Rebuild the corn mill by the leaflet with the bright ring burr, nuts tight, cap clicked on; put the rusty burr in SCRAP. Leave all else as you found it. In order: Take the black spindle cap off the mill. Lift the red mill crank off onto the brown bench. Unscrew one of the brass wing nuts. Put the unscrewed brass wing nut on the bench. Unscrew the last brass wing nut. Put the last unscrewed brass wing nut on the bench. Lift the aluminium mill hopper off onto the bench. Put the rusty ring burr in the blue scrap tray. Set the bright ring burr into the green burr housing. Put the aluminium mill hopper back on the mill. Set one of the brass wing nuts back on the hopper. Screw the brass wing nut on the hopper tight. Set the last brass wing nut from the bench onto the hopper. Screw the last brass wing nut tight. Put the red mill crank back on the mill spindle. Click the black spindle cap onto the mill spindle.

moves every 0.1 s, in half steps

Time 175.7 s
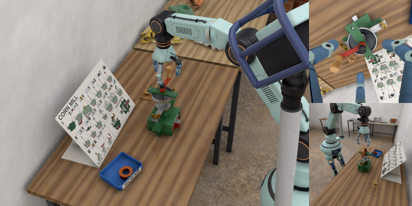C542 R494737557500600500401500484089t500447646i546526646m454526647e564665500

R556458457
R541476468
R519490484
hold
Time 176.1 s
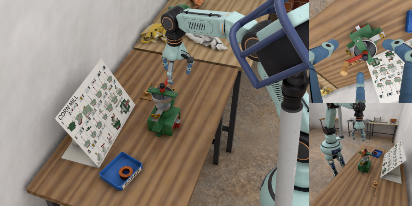C542 R505729549500600501401500484090t500447646i546526647m454526647e572656493

hold
R500500500
hold
hold
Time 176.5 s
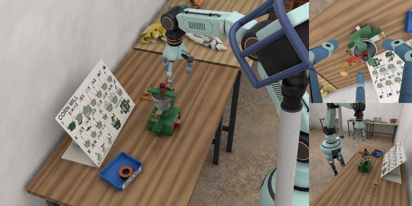C542 R505729549500600500401500484090t500447646i546526647m454526647e572656493

hold
hold
hold
hold
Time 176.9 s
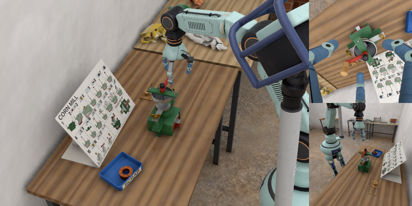C542 R505729549500600500401500484090t500447646i546526647m454526647e572656493

hold
hold
hold
hold
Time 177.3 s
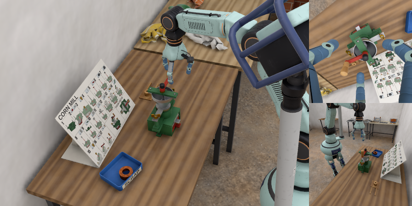C542 R505729549500600500401500484090t500447646i546526647m454526647e572656493

done
